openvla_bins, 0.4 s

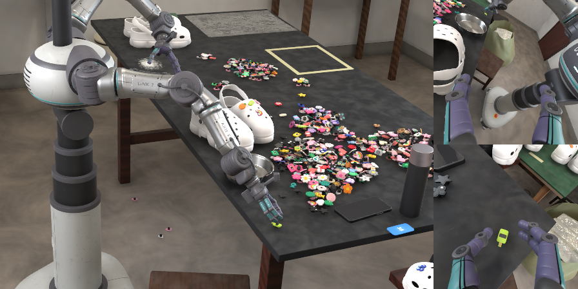R 154 178 1817, 61 79 3, -22 21 -95, 32, tips 0 -22 96, 8 21 97, -8 21 97. L -163 -242 2225, 7 85 -53, -83 -24 -50, 83, tips 0 50 96, 8 -49 97, -8 -49 97. Camera 1004, 6 -89 -45

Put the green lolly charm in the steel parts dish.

128 130 129 128 128 128 94 128 130 128 128 126 128 128 126 128 128 128 128 128 128 128 255 128 128 128 128 128 128 128 128 128
